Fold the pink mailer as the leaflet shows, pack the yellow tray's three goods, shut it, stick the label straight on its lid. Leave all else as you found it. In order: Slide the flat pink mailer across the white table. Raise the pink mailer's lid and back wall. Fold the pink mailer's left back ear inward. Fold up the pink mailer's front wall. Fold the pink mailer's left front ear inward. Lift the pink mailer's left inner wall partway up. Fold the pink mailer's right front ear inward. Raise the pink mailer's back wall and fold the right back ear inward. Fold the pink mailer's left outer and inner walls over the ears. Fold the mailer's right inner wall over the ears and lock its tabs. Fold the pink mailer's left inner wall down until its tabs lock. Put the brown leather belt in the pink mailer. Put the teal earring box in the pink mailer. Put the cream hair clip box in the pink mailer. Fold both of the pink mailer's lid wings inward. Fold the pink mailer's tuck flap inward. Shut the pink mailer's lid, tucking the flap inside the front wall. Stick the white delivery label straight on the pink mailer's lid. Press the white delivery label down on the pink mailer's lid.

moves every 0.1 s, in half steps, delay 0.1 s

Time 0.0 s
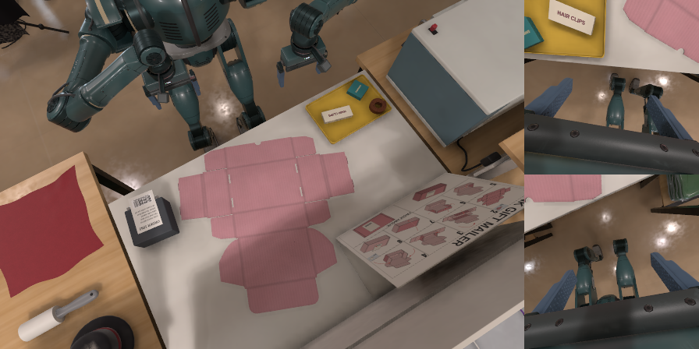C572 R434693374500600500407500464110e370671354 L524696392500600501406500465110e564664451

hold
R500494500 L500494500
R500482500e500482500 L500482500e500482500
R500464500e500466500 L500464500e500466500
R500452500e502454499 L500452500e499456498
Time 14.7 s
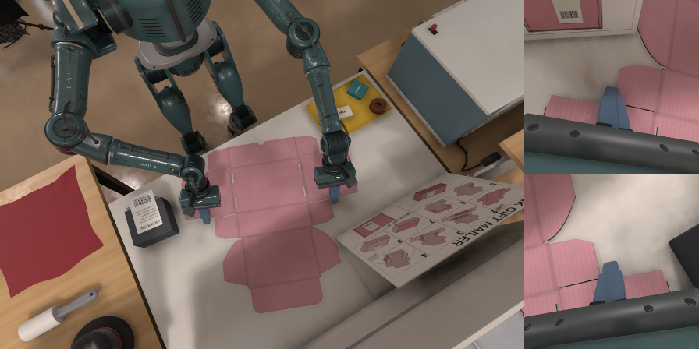C572 R450737292496586449401491491000e383660333 L552735306511583446401502484000e525671405

R501510504499506511500 L498516504
R500508503498506510500 L497512505
L497508503
hold
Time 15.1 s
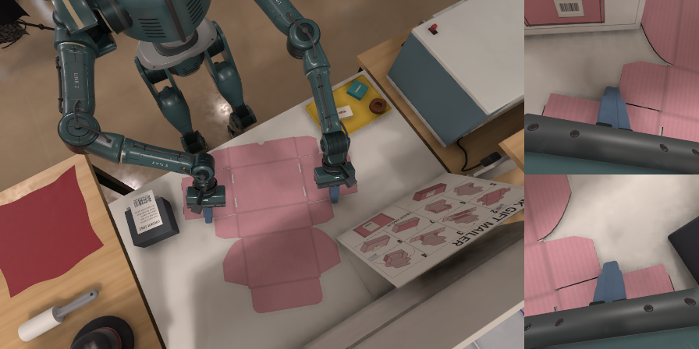C572 R450738292490585448401485495000e388661333 L551736306511583445401503484000e525671406

hold
R494504521501504502500 L485508507508508504500
R484504541501508502500e493494498 L473508511513514507500
R476504553503512500500e487492497 L465508511511516507500
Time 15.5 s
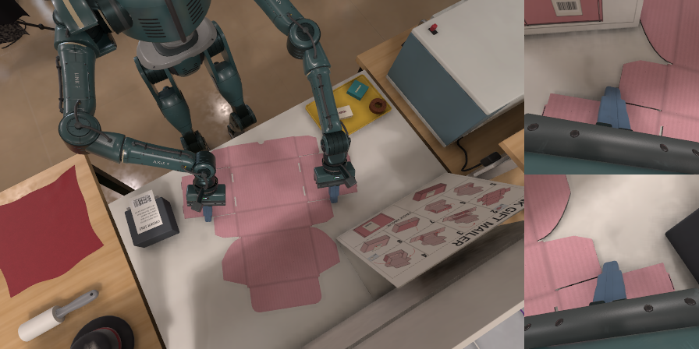C572 R448738296488585448401485498000e387660333 L550736307508585448401502488000e525671405

R469504554502512499500 L461506509507516505500
R465506552502514499500 L458506506503514503500
R464508547503512500500 L455506505501514502500
R458508534 L451504509e521488514
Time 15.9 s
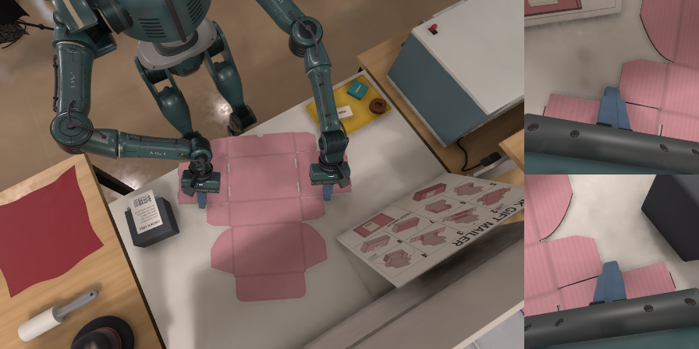C572 R442737307484585449401486507000e383660333 L543737309502586450400501498000e528671408

R451510516 L443504513501502502500
R447510507501498502500 L440504515
R444510504501496502500 L439504516501498504500
R446510503 L440504518
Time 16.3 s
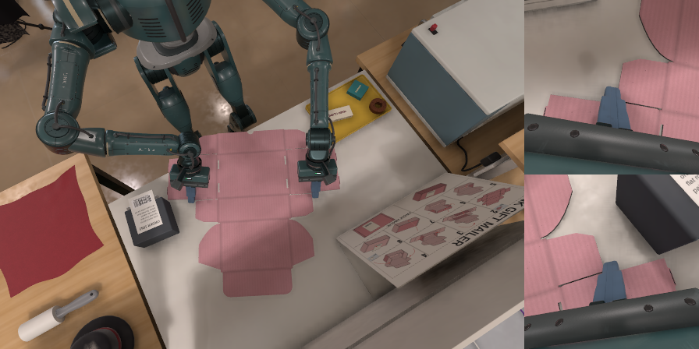C572 R432737309485585449401486505000e374659332 L533737312503586450400501496000e532667411

R448510503504498502500e458492503 L441504517501498504500
R466510502 L459502510
hold
R494510499501500502500
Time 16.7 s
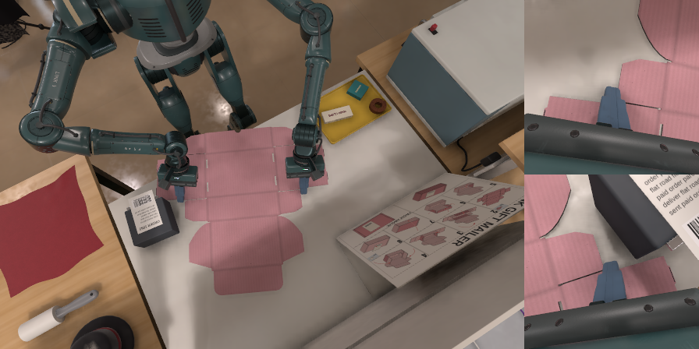C572 R426737309485585450401485504000e367657333 L527737314503586450400500495000e534665412

hold
hold
R494510508501490502500 L489504527501492502500
R493510516501480502500 L484506557501482502500e533476535
R492510519503476500500 L482506576501478502500e538472541
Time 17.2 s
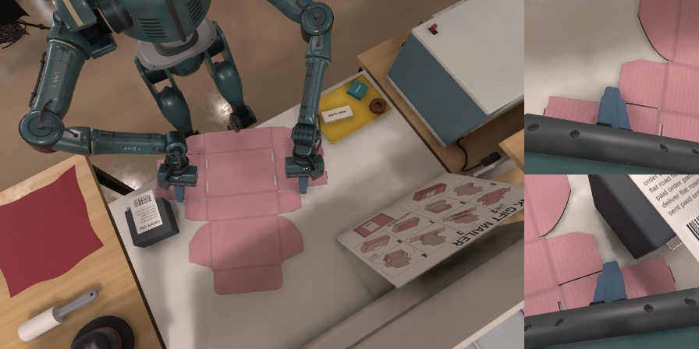C572 R426737310487585448401485500000e366657333 L527737318505586450400500491000e537663415

R493510513503478500500 L481504578501480502500e535478543
R495510509503478500500 L480506580501480502500e531486542
R496510508503478500500 L479504579501480502500
R498510510504480502500 L479504579503480503500
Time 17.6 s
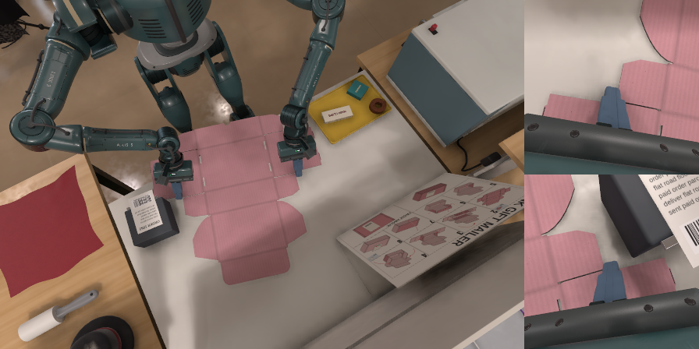C572 R425737312497584447403485483000e361656334 L523737335514586450403501474000e544659424

R499510511504480502500 L478504580504480502500
R500510513503478500500 L476506579504478502500
R500510513503480500500 L478506572504480502500
R500510510503486500500 L487506547503488503500
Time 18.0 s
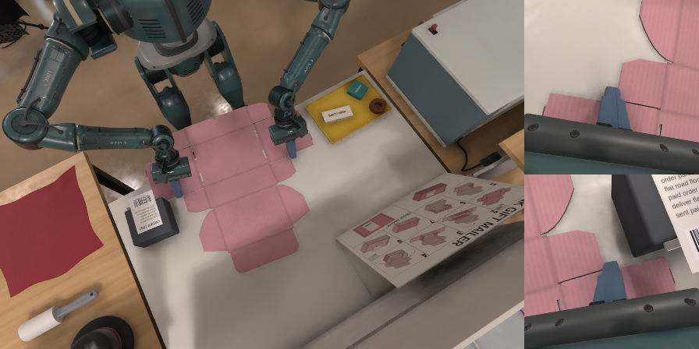C572 R425737313503584447406485471000e357656335 L519737349520586453408500462000e548661432

L495506519
L498504504503498500500
Le498494494
hold
